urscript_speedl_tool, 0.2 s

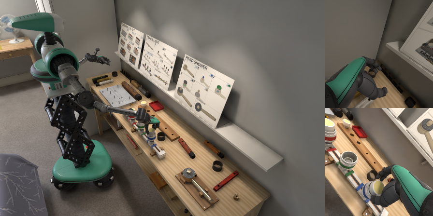R -66 949 1092, 0 100 0, 60 0 80, 50, tips 15 14 124, 24 79 126, 6 79 126, -10 40 66, -22 39 59. L -518 883 2010, 75 64 17, 21 1 -98, 52, tips 15 -13 124, 24 -81 125, 6 -80 125, -10 -41 66, -21 -39 60. Base. Camera 1096, 0 58 82, 100 -1 0

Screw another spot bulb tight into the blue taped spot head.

speedl(in_tool([0.000, 0.000, 0.000, 0.03, -0.03, 0.10]), a=5) # right
rq_move(140) # right
set_thumb([-0.001, 0.027, 0.000]) # right
set_index([0.000, -0.030, 0.000]) # right
set_middle([0.000, -0.020, 0.000]) # right
set_ring([0.000, 0.000, 0.000]) # right
set_little([0.000, 0.000, 0.000]) # right
speedl(in_tool([0.000, 0.000, 0.000, 0.00, 0.00, 0.00]), a=5) # left
rq_move(117) # left
set_thumb([0.000, 0.000, 0.000]) # left
set_index([0.000, 0.000, 0.000]) # left
set_middle([0.000, 0.000, 0.000]) # left
set_ring([0.000, 0.000, 0.000]) # left
set_little([0.000, 0.000, 0.000]) # left
set_base([0.000, 0.000, 0.00])
